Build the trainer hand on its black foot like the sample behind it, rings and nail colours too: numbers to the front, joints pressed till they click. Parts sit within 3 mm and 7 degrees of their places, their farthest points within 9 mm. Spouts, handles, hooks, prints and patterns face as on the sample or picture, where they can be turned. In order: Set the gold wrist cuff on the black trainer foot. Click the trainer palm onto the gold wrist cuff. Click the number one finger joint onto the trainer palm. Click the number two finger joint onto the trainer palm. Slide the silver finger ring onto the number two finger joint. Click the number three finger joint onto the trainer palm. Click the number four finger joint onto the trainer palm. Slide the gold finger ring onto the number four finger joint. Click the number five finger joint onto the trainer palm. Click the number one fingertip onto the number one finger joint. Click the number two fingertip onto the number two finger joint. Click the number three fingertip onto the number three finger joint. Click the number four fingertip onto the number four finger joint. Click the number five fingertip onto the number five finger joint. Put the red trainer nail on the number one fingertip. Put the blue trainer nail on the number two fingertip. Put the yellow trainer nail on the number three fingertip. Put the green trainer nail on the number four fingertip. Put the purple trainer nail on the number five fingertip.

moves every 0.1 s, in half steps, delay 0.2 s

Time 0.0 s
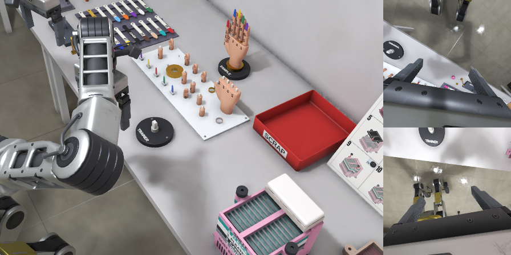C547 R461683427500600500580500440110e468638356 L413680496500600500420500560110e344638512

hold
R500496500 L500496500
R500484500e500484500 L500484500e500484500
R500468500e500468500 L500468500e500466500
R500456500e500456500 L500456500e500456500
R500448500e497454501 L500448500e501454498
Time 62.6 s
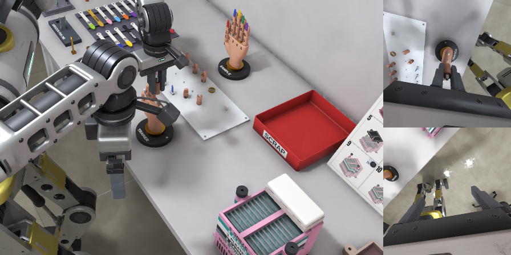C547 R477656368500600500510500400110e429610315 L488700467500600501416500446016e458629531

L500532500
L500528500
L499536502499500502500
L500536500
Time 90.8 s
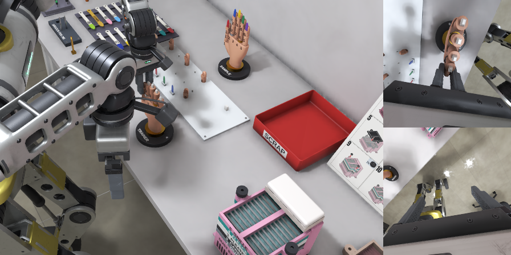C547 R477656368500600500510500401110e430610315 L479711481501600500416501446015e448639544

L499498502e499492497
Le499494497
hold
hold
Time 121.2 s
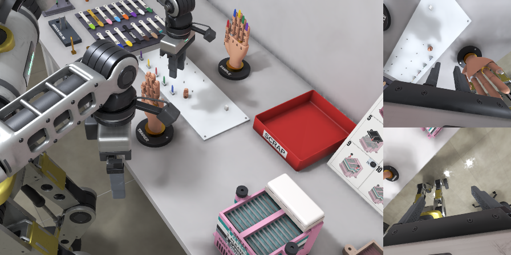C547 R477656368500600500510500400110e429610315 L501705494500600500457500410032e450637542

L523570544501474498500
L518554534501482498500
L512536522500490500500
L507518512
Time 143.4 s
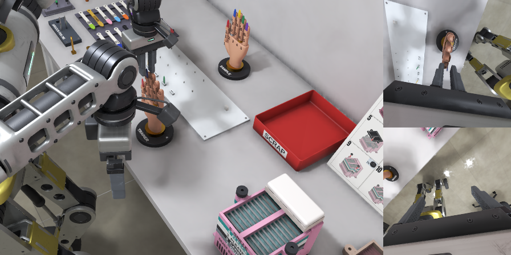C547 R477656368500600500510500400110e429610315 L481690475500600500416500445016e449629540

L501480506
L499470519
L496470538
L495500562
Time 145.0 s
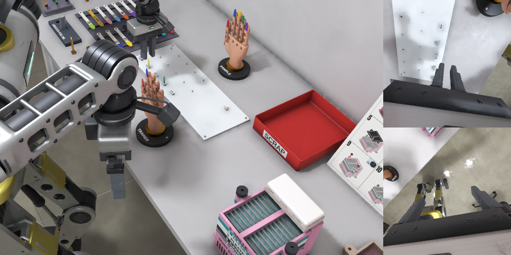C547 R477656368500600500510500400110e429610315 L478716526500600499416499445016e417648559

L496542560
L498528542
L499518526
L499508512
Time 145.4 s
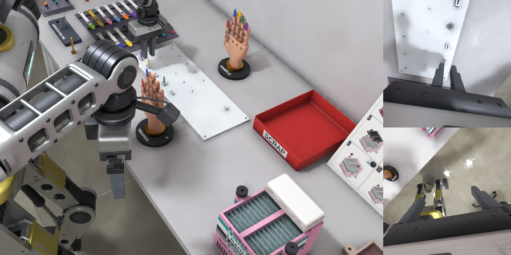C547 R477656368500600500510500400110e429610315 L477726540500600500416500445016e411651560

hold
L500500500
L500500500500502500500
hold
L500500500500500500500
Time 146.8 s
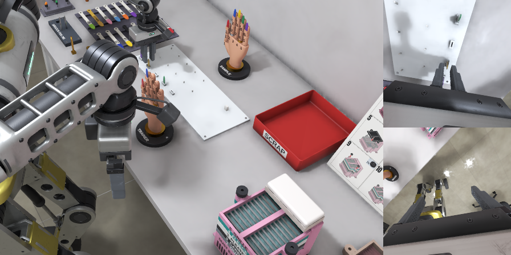C547 R477656368500600500510500400110e429610315 L477733543500600500416500446016e412652559

hold
L500500500500500500484
hold
hold
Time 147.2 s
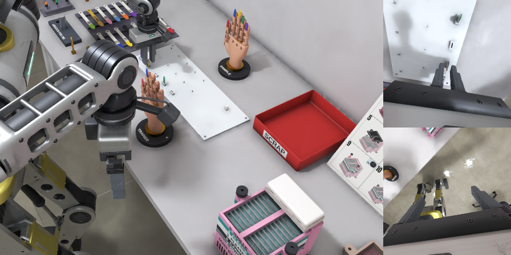C547 R477656368500600500510500400110e429610315 L477734543500600500416500446016e413652559

hold
L500498500
L500488500
L499474497
L501456481
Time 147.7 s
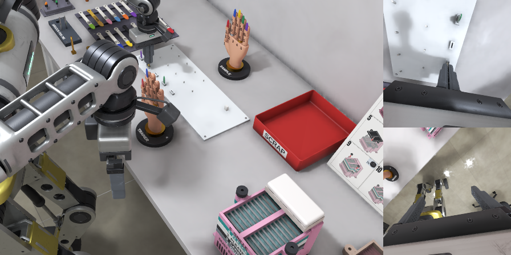C547 R477656368500600500510500400110e429610315 L477734543500600500416500446001e413652559

L504440462
L507430442e511482498
L507426428e522478496
L509424422e531474494
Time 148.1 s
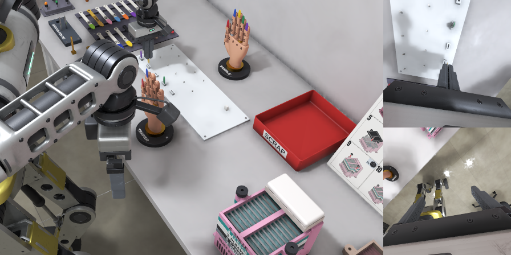C547 R477656368500600500510500400110e429610315 L478725539500600500416500446001e411651560

L509424422
L509420422
L507422421
L507424421
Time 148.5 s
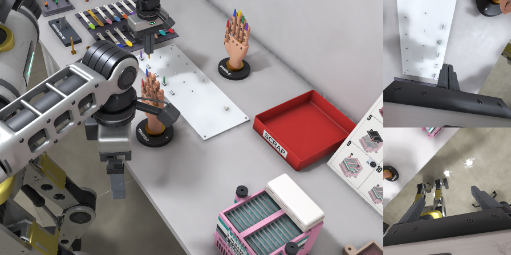C547 R477656368500600500510500400110e429610315 L479709523500600500416500446001e417646559

L508426419
L508430416
L509438410e562448462
L511450404e565446452
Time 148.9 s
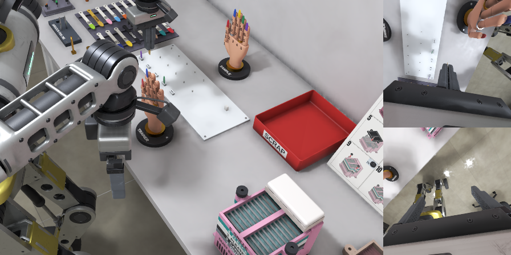C547 R477656368500600500510500400110e429610315 L481692506500600500416500446001e428638555

L512462400e567452446
L510476406
L507488418
L506496441
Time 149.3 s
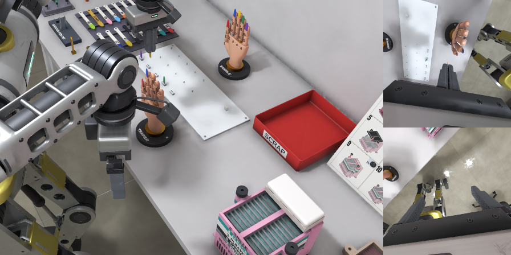C547 R477656368500600500510500400110e429609315 L483681485500600500416500446001e442627544

L503498463
L502500482
hold
L502500501
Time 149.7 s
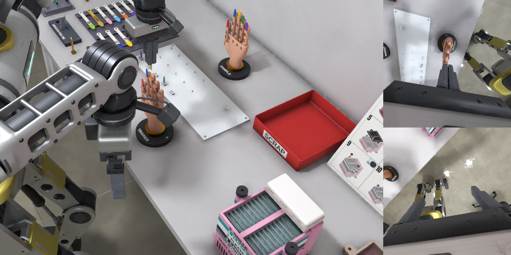C547 R477656368500600500510500400110e429609315 L484679472500600500416500446001e451623536

hold
hold
hold
L497510501
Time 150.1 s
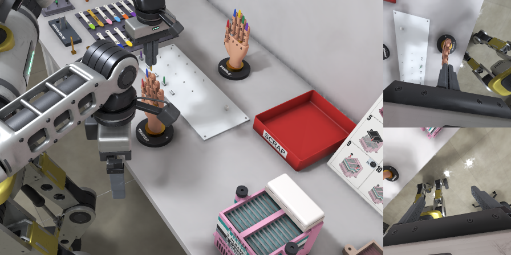C547 R477656368500600500510500400110e429609315 L484679471500600500416500446001e451623535

L497520501
L500524500
L502524501
L502526501
L502524501
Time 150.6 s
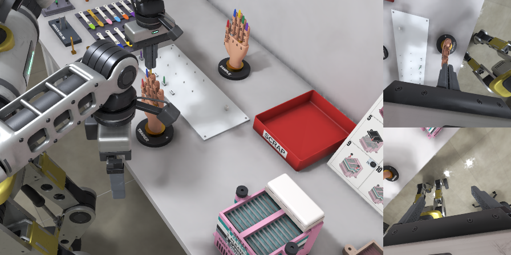C547 R477656368500600500510500400110e429609315 L484682471500600500416500446001e452625536

L500522500
L500518500
L499514502
hold
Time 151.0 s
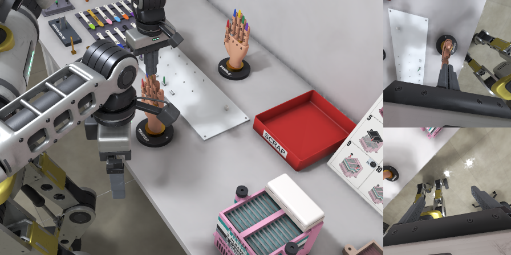C547 R477656368500600500510500400110e429609315 L484687471500600500416500446001e453627536

L500510500
hold
hold
L499506502
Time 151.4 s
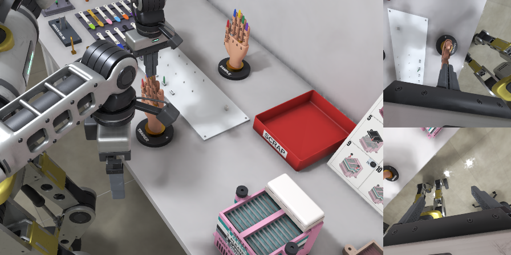C547 R477656368500600500510500400110e429609315 L484688471500600500416500446001e453627536

L499502502500498500515
hold
L502498501500500500500
hold
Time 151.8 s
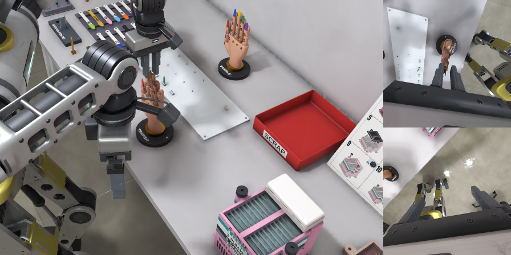C547 R477656368500600500510500400110e429610315 L484688471500600500416500445016e453627536

Le498490496
L500490500
L499476502
L502462516
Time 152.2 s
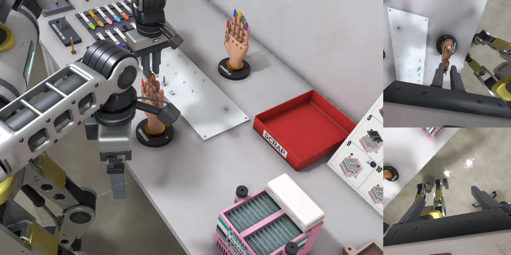C547 R477656368500600500510500400110e429610315 L484688471500600500416500445016e453627536

L503460531
L508498553
L508544570
L509572576
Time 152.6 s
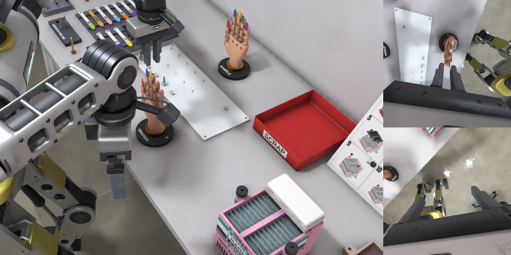C547 R477656368500600500510500400110e429610315 L485680476501600500416500445016e449624538

L511576574
L510578572
L510578572
L509578573e467532524
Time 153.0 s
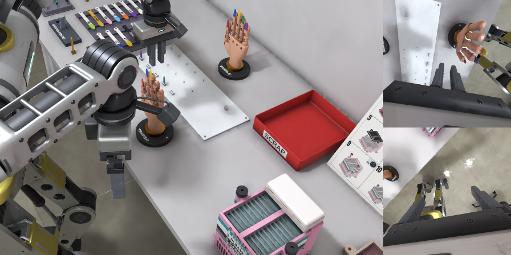C547 R477656368500600500510500400110e429610315 L487695492500600500416500445016e442634547

L509576573
L510576572
L508574570
L508566563
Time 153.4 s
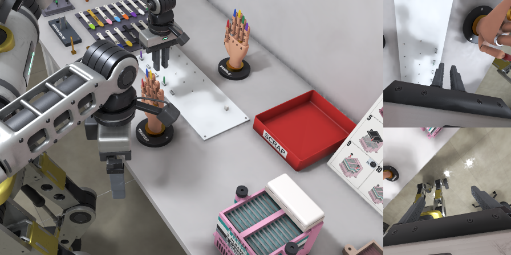C547 R477656368500600500510500400110e429610315 L489712507500600500416500445016e435641552

L508556553
L504540537
L502524523
L502510511
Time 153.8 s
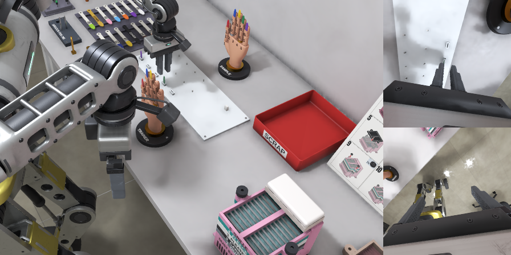C547 R477656368500600500510500400110e429610315 L491726520500600500416500445016e432647554

hold
L500500500500502500500
hold
hold
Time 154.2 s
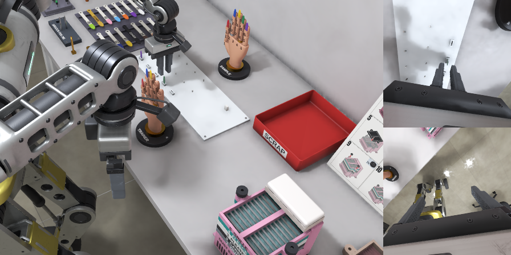C547 R477656368500600500510500400110e429610315 L491728522500600500416500445016e431648555

L498506499
L499512497
L501522498
L500526500
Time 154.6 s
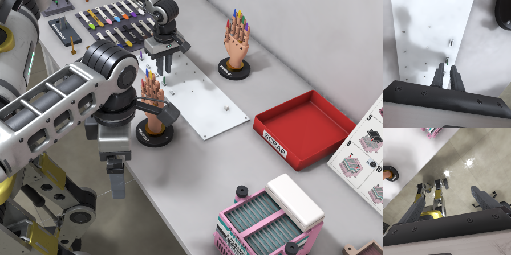C547 R477656368500600500510500400110e429610315 L491729522500600500416500446016e431649555

L500524500
L500516500
hold
L500502500
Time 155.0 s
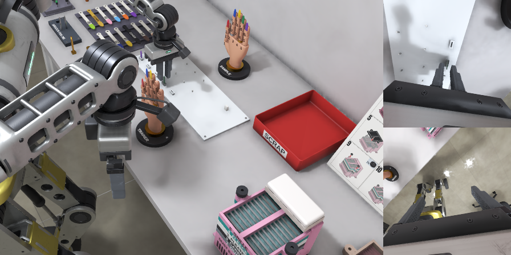C547 R477656368500600500510500400110e429610315 L491733522500600500416500446016e433650554

hold
L500500500500500500484
hold
L500500500
hold
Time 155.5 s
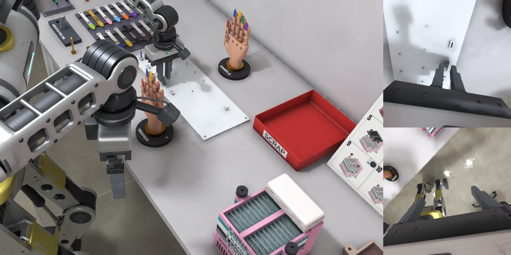C547 R477656368500600500510500400110e429610315 L491734522500600500416500446008e433650554

L500494500
L500484500e501486498
L500466493e497482501
L500446478
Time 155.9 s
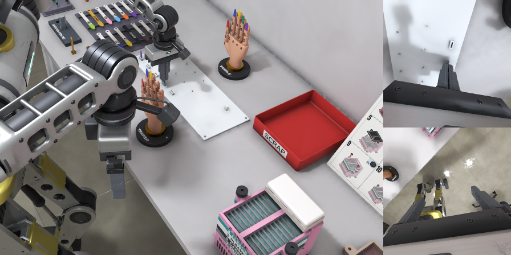C547 R477656368500600500510500400110e429610315 L491734522500600500416500446001e433650554

L498430463
L496418449
L497414440
L496412437
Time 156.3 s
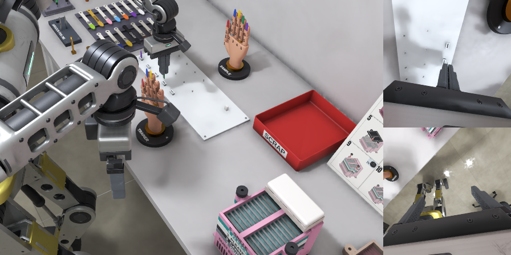C547 R477656368500600500510500400110e429610315 L491723518500600500416500446001e432646554

L496412437
L495412439e526456479
L496414437
L496414437
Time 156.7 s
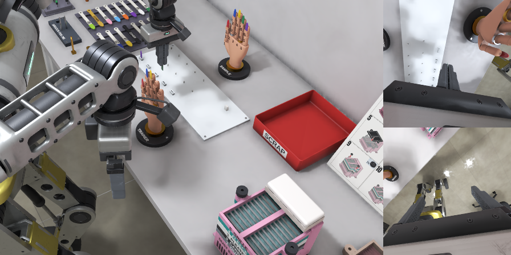C547 R477656368500600500510500400110e429610315 L490704505500600500416500446001e436640552

L494414436
L496416435
L495430425
L494454412e542452444
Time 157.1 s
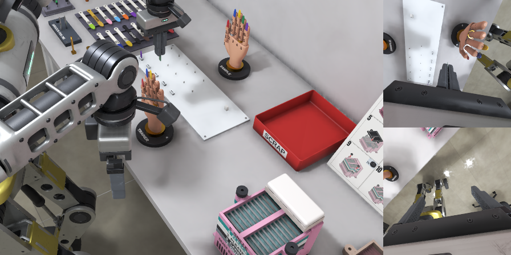C547 R477656368500600500510500400110e430609315 L489685491500600500416500446001e442630546

L495486410500498500500e545466443
L497518426e541488453
L496534452
L498534477
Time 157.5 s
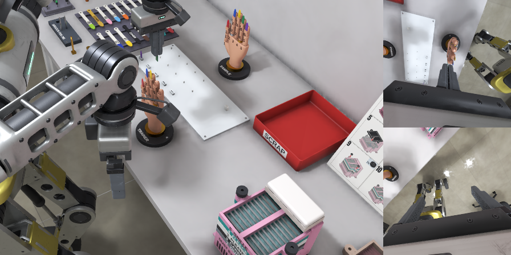C547 R477656368500600500510500400110e429610315 L487675473500600500416501446001e450621535

L500522493
L500510500
hold
hold
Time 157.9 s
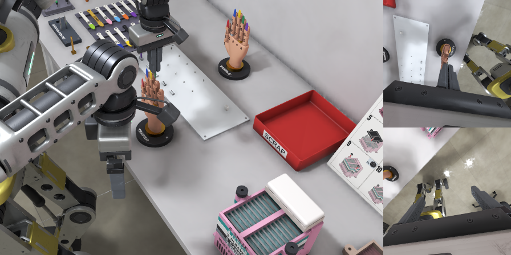C547 R477656368500600500510500400110e429610315 L487681467500600500416500445001e455623531

L500510500
L500520500
L500526500
L502524501
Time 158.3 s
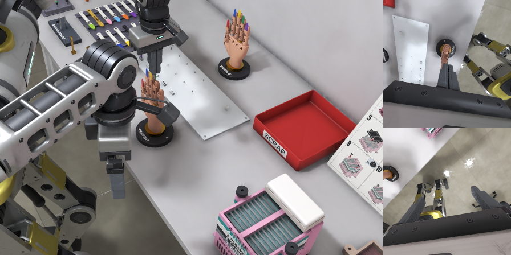C547 R477656368500600500510500400110e429610315 L487683467500600500416500445001e455623531

L502524501
L500524500
L500522500
L500518500
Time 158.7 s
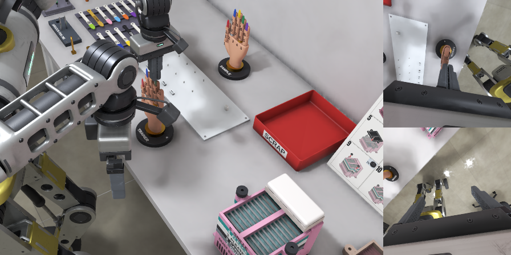C547 R477656368500600500510500400110e429610315 L487688467500600500416500445001e456625531

L500514500
hold
hold
L501506503
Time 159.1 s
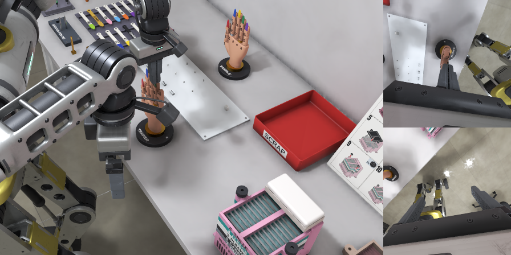C547 R477656368500600500510500400110e429610315 L487690467501600500416501445001e456626532

L501502503499500502515
hold
L500500500
hold
hold
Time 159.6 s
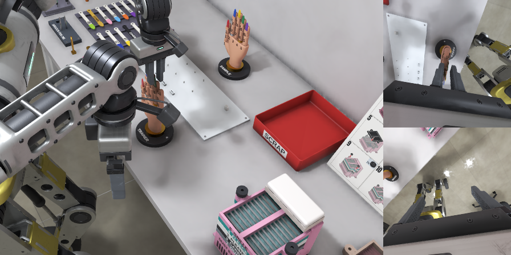C547 R477656368500600500510500400110e429610315 L487690467500600500416500445016e456627532

L500490500
L501478503
L499458512
L494450527
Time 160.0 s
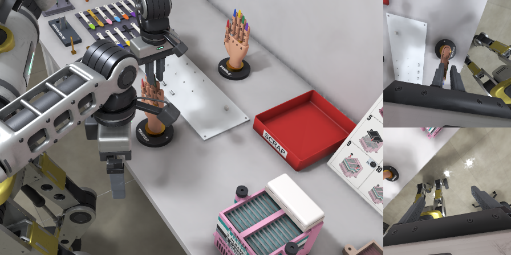C547 R477656368500600500510500400110e429610315 L487689467500600500416500445016e456626532

L488472554e458494537
L484508581e446514555
L482534592
L482546592
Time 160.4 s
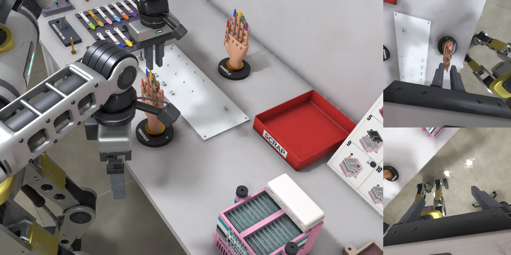C547 R477656368500600500510500400110e429610315 L486681473500600499416500445016e451624536

L482550589
L482550589
L483550590
L483550590
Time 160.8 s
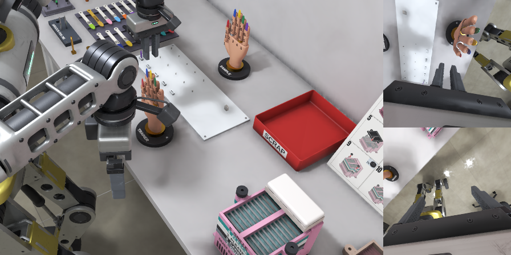C547 R477656368500600500510500400110e429610315 L482691495500600499416500445016e434635552

L482550589
L482550589
L483548590
L483548590503502499500
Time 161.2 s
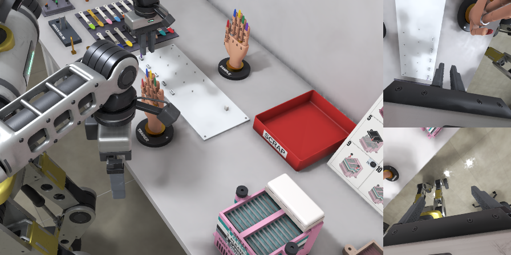C547 R477656368500600500510500400110e429610315 L478701512500600499416499445016e422643557

L482550589
L483550587
L483550587
L484548585
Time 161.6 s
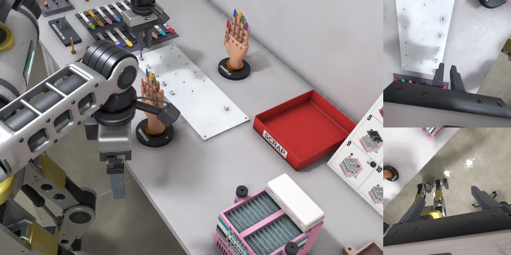C547 R477656368500600500510500400110e429610315 L475711531500600500416500446016e409649560

L486546575
L488544557
L492536533
L498524513
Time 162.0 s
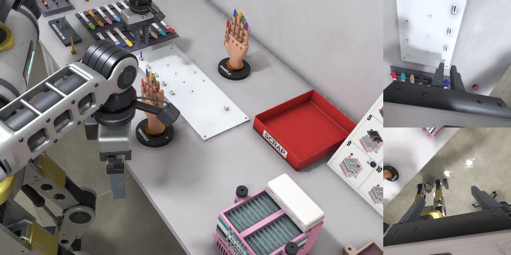C547 R477656368500600500510500400110e429610315 L471723550500600500416500446016e401652560

L501512503
hold
hold
hold
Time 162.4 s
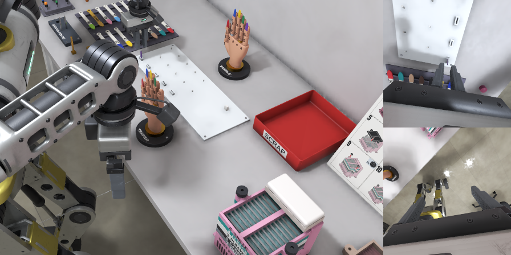C547 R477656368500600500510500400110e429609315 L470728553500600500416500446016e401653560

L501506498
L501512498
L498522499
L500526500
L500524500
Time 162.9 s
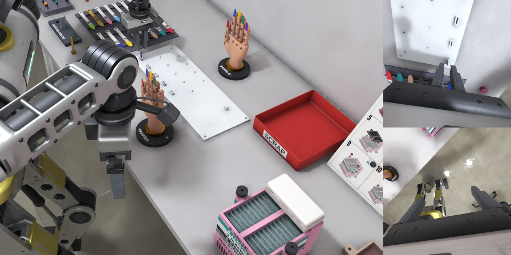C547 R477656368500600500510500400110e429609315 L470729553500600500416500446016e402653560

L501516498
hold
L500502500
L500502500500500500484
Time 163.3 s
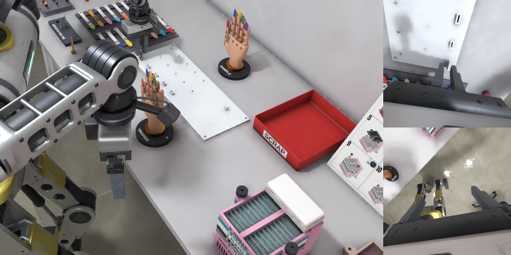C547 R477656368500600500510500400110e429609315 L470734553500600500416500446016e403653560

hold
hold
hold
L500498500
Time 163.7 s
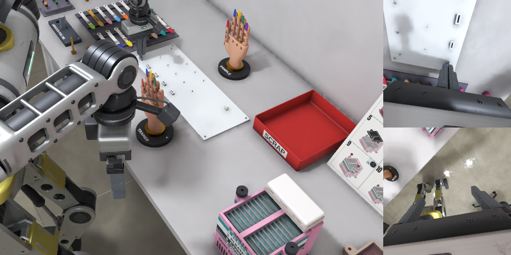C547 R477656368500600500510500400110e429609315 L470734553500600500416500446001e404653560

L500488500
L499474497
L502454487
L507436471
L514434442
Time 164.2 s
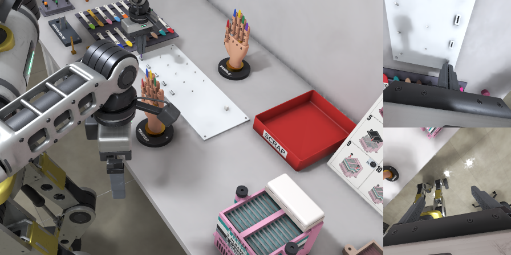C547 R477656368500600500510500400110e430609315 L470732553500600500416500446001e403653560

L518440418
L520444408499500502500
Re500502500 L522446406e552476498
L523446405
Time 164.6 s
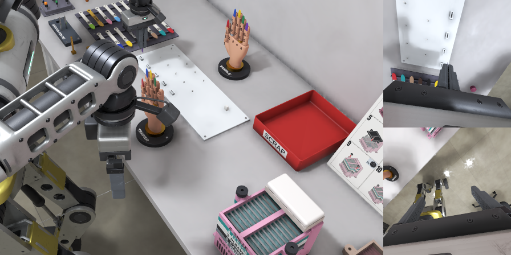C547 R477656368500600500510500400110e429609315 L473718542500600500416500446001e404651560

L522444406
L520446405
L520446405
L520446405
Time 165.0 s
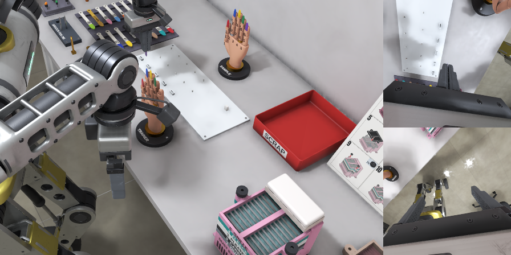C547 R477656368500600500510500400110e430610315 L478705519500600500416500446001e420644558

L522446406e574452465
L522446406
L522446406
L522446406
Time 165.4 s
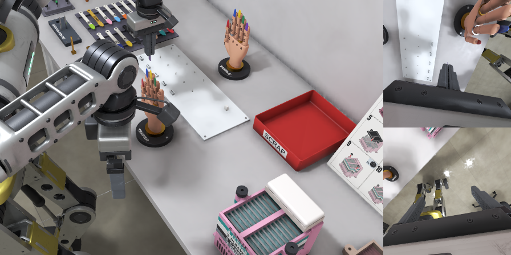C547 R477656368500600500510500400110e430610315 L482695501500600500416500446001e432637553

L522446406
L521448403
L522456406e555458428
L518492423
